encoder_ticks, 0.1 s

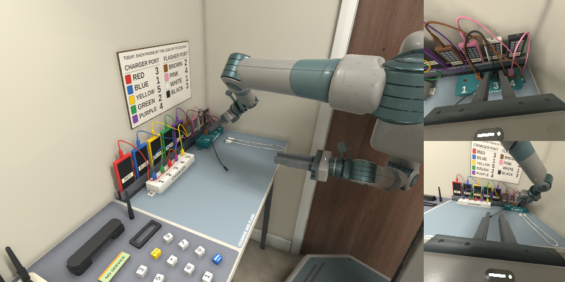R joints -4 5 -78 123 -73 -67 -124, 371 133 113, 96 28 -10, 28 -96 1, 26. L joints 89 1 -125 70 -130 65 113, 824 34 58, 68 25 -69, 34 -94 0, 27. Torso joints 724. Base. Camera 7 814 569, 64 -61 -46, -69 -72 -1
2005,2101,1165,3451,1217,1288,638,26,3064,2054,622,2844,565,2790,3337,27,724,0,0,2048

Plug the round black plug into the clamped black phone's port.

2005,2101,1165,3451,1217,1288,638,26,3070,2055,624,2859,565,2799,3344,27,724,0,0,2048
